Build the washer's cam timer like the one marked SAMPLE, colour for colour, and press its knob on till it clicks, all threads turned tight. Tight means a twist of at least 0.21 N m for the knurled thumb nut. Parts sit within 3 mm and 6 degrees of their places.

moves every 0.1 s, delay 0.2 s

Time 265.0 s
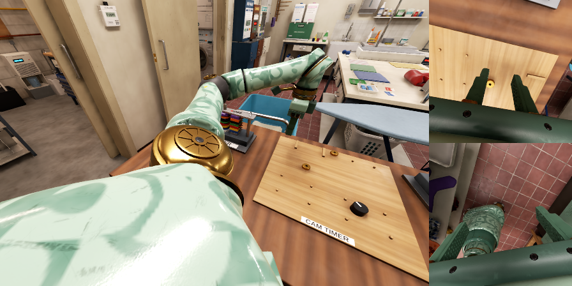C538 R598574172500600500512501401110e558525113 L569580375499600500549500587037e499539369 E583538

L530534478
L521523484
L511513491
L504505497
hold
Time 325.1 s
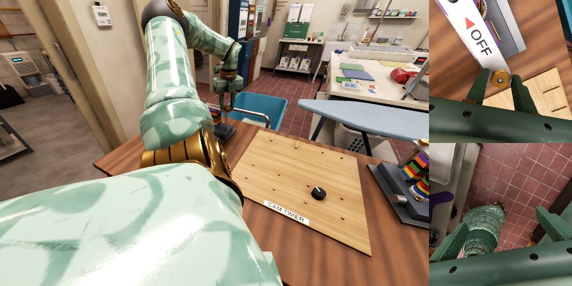C538 R598574172500600501512501401110e558525113 L512574415501600501591499542037e473499357 E583538

L499499500499439499500
L500499500500438499500
L500499500500444500463
L499500499500466500500
L499500500500488500500
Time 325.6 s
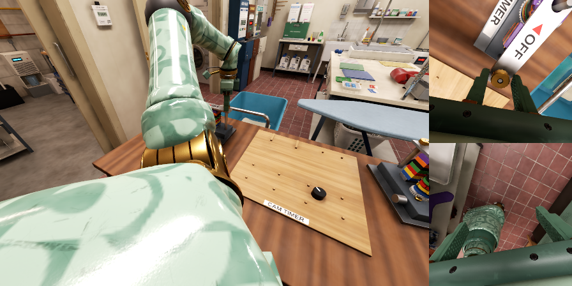C538 R598573172500600501512501401110e557525113 L512574415501600502503498600037e476496356 E583538

hold
L499500500500506500500
L500500500500527500500
L500500500500549500500
L500500500500559500500e490508503
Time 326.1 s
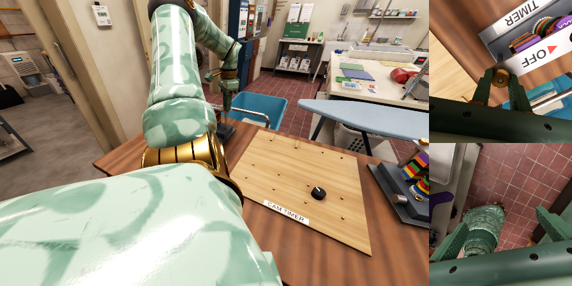C538 R598573172500600501512501401110e557525113 L512574415501600502476499597026e477495355 E583538

L500500500500561501500
L500500500501561501500
L500500500501561500500
L500500500500562500500
L500500500500561500500
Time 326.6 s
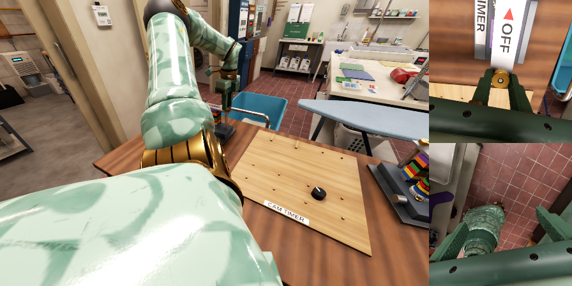C538 R598573172500600501512501401110e558525113 L512574415501600501568499573026e474498357 E583538

L500500500501561500500
L500500500501561500500e493506501
L500500500501562500500
L500500500501561501500
L500500500501561501500
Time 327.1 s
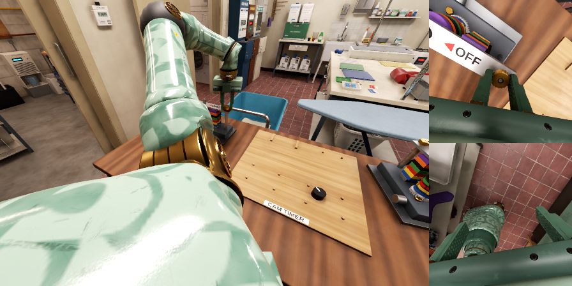C538 R598573172499600501512501401110e558525113 L512574415501600501596499471026e471501358 E583538

L500500500501561501500
L500500500500562500500
L500500500501562500500
L500500500501562500500
L500500499501561500500e496504501
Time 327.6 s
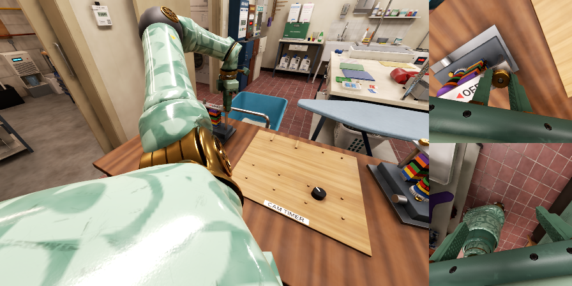C538 R598573172500600501512501401110e558525113 L512574415501600501517501401026e470503358 E583538

L500500499501561500500
L500500499501561500500
L500500499501561500500
L501500499500556501500
L501500499500534501500
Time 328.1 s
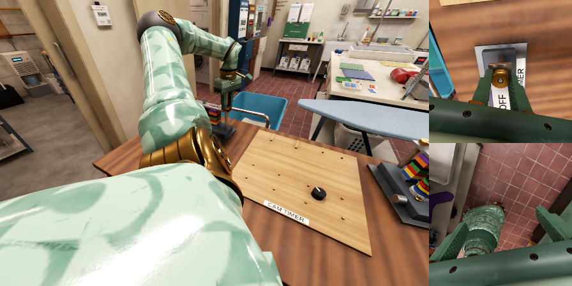C538 R598573172500600500512501401110e557525113 L511574415501600502419502442026e468504358 E583538

L500500499500512500500
L500500499500502500500
hold
L500500499500500500511
hold
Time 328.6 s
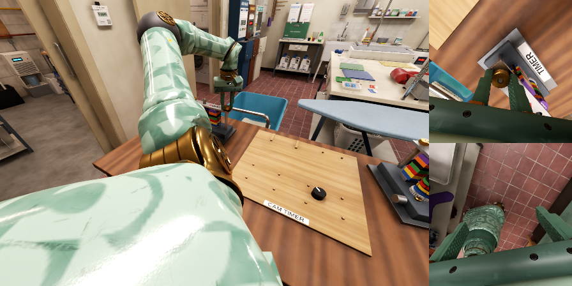C538 R598573172500600501512501401110e557525113 L511574415501600502400501490026e468504358 E583538

L500499500
hold
L500500500500494500500
L500500500500475500500e499502501
L500500500500455499500
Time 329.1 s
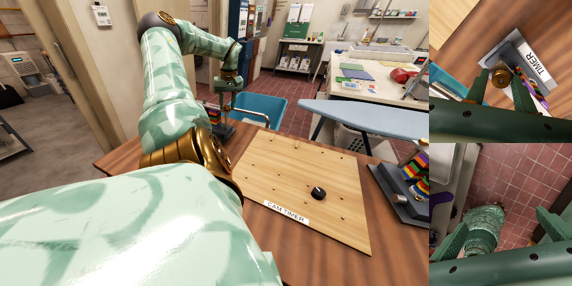C538 R598573172500600501512501401110e557525113 L512574415501600502400501491037e468504358 E583538

L499499500500445499500
L499499500499443499500
L500499500499443499500
L500500500500443500500
L499500500500443500500e501499499
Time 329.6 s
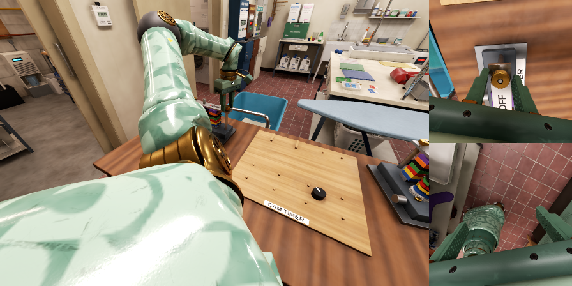C538 R598574172500600501512501401110e558525113 L512575415501600501434502425037e468504358 E583538

L499499499500443499500
L499499500500444499500
L499499500499444500500
L500500500499443500500
L500500500500443500500
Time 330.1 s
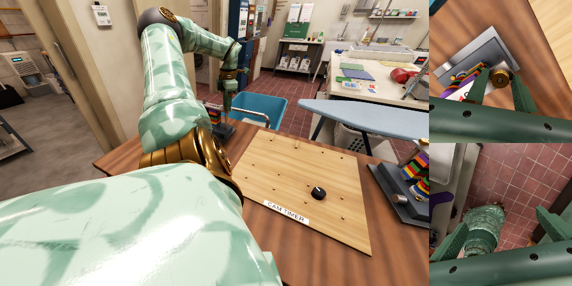C538 R598573172500600501512501401110e557525113 L511574415501600502530501405037e469502358 E583538

L500500500500443499500e500498499
L499500500500443499500
L499500500500443500500
L500499499500444500500
L500499499500444499500
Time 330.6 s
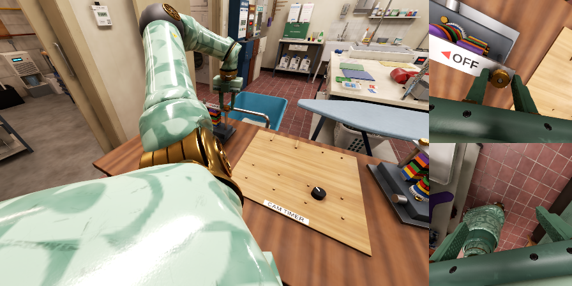C538 R598573172500600501512501401110e557525113 L512574415501600501597499477037e471501358 E583538

L499499500500443499500
L499500500499443499500e504498500
L500500500499443500500
L500500500499443500500
L500499500500443500500
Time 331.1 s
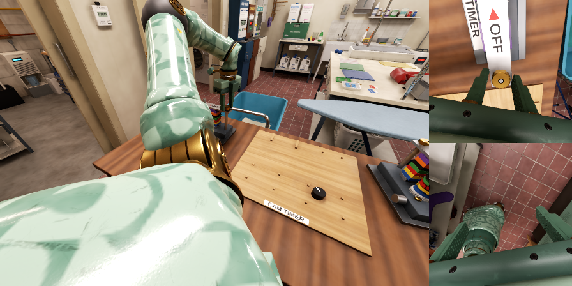C538 R598573172500600501512501401110e557525113 L512574415501600502570498572037e473498357 E583538

L499499500500444499500
L499499500500449499463e504495499
L500500500500468500500
L500500500
hold
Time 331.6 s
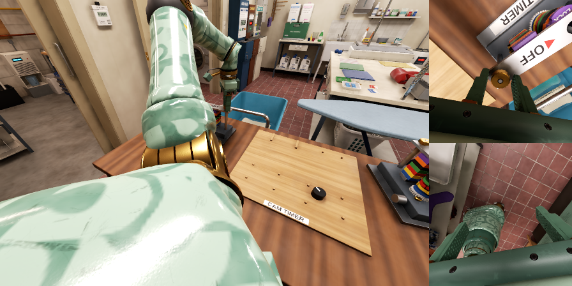C538 R598573172500600501512501401110e557525113 L512574415501600502477499597033e476495356 E583538

L500500500500506500500
L500500500500527500500
L500500500500548500500
L500500500500559500500
L500500500500561500500
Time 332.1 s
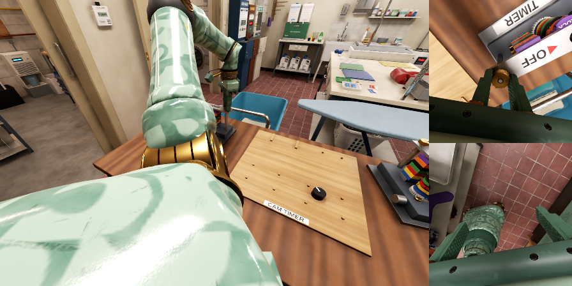C538 R598574172499600501512501401110e558525113 L512574415501600502482499598026e476496356 E583538

L500500500501561500500
L500500500501560500500
L500500499501561500500
L500500499501561500500e493507502
L500500499501561500500
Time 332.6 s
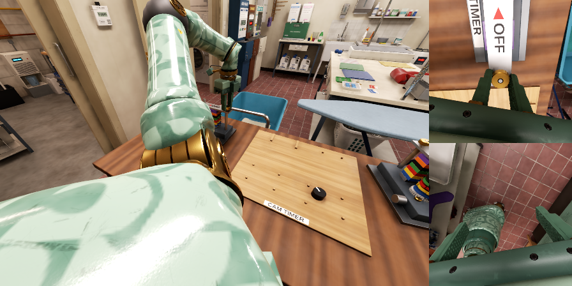C538 R598574172500600501512501401110e558525113 L512575415501600501579499562026e473499357 E583538

L500500499501561500500
L500500499501560500500
L500500499500560501500
L500500499500561501500
L500500499500561501500
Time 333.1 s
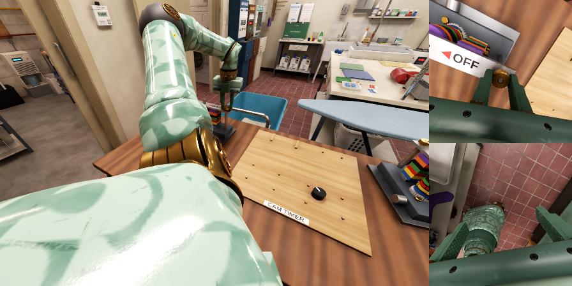C538 R598573172500600501512501401110e557525113 L512574415501600502591500458026e470501357 E583538

L500500499501561500500
L500500500501555500500e496506502
L500500500500534500500
hold
L500500499500502500500
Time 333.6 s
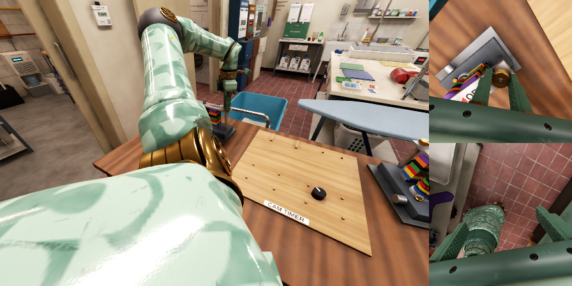C538 R598573172500600501512501401110e558525113 L512574415501600501506501400026e469503358 E583538

hold
hold
L500500499500507500500
L500500499500514500500
L500500500500517500500
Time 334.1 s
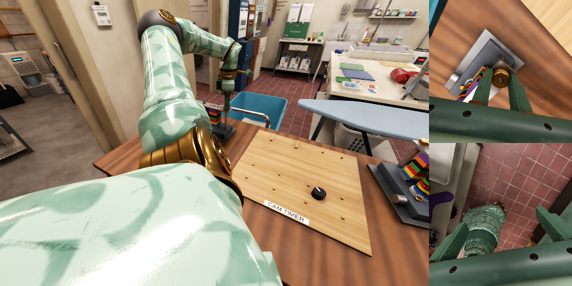C538 R598573172500600501512501401110e557525113 L511574415501600501494501400026e469503358 E583538

L500500500500517500500
L500500500501517500500
L500500499501517500500
L500500499500517500500
L500500499500517500500
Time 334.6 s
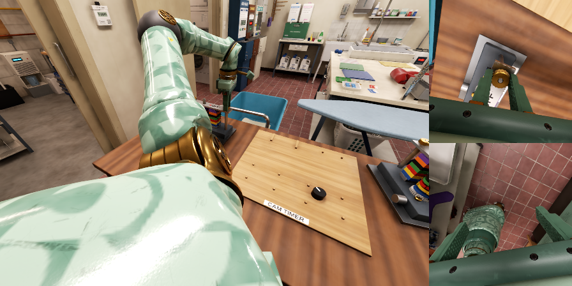C538 R598573172500600501512501401110e557525113 L511574415501600501464502407026e468504358 E583538

L500500500500518500500
L500500500500518500500
L500500500501518500500
L500500500501517500500
L500500500500499500500
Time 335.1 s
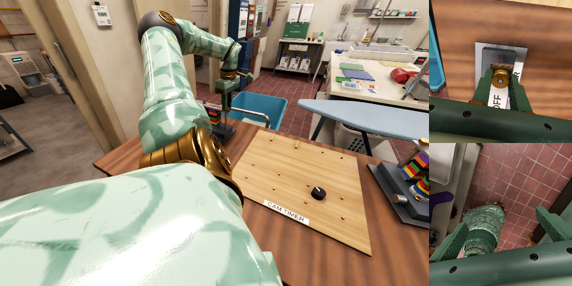C538 R598573172500600501512501401110e557525113 L512574415501600501437501422026e468504359 E583538

hold
hold
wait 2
L499500500500503500500
L499500500500507500500
L500500500500511500500
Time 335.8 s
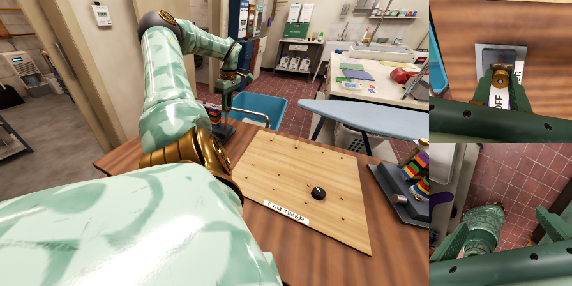C538 R598573172500600501512501401110e557525113 L512574415501600501435502424026e468504358 E583538

L500500500500512500500
hold
hold
L500500500500502500500
hold
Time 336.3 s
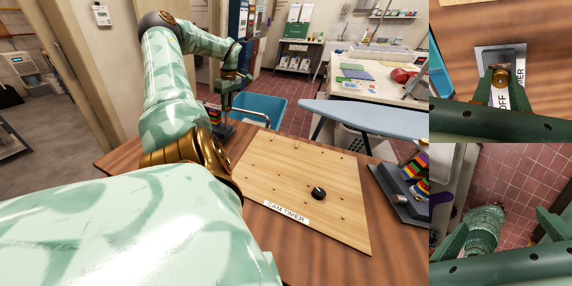C538 R598573172500600501512501401110e557525113 L512574415501600501426501433026e468504359 E583538

hold
L500500500500502500510
hold
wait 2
L499498500
L499489500
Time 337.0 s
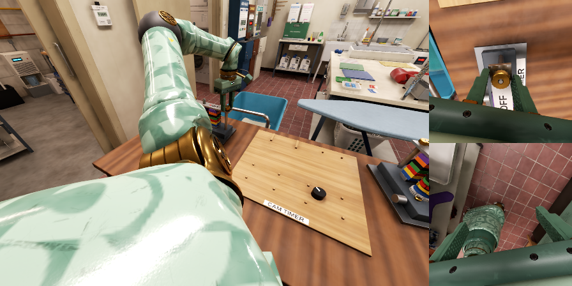C538 R598573172500600501512501401110e557525113 L512575415501600501424501435036e469504359 E583538

L501480498500498500500
L510473487500489500500
L521471474500478500500
L531480462500467500500
L536493454499461500500
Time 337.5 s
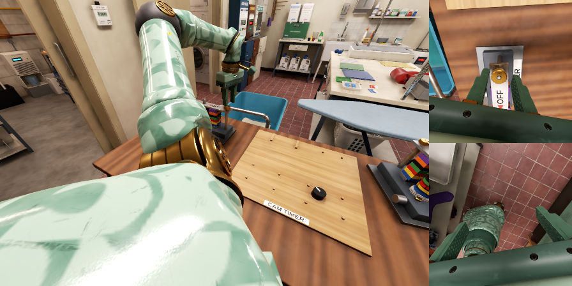C538 R598573172500600500512501401110e558525113 L515566412501600501432501427036e469500357 E583538

L538504452499458499500e504494497
L538509452499457499500
L538516453499457499500
L538520453499457500512
L538524454499457500500
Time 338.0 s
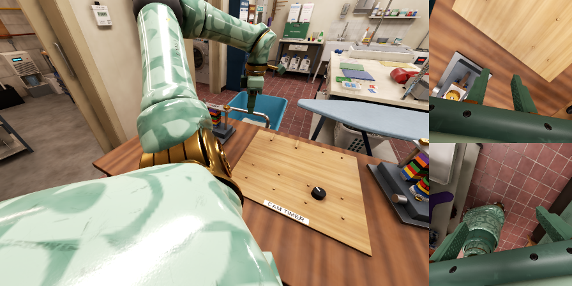C538 R598573172500600500512500401110e557525113 L534565388500600501497501400036e471494353 E583538

L537525454500458499500
L537525454500458499500
L537525454499457499500
L537525455499457499500
L537525455499457499500
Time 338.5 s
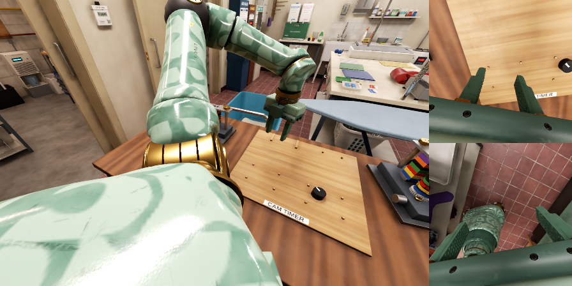C538 R598573172500600500512500401110e558525113 L554577365500600502567501426048e485496358 E583538

L537525456500457499500
L537525456500457499500
L537524456499458498500
L535522458499461498500
L527518467499469499500
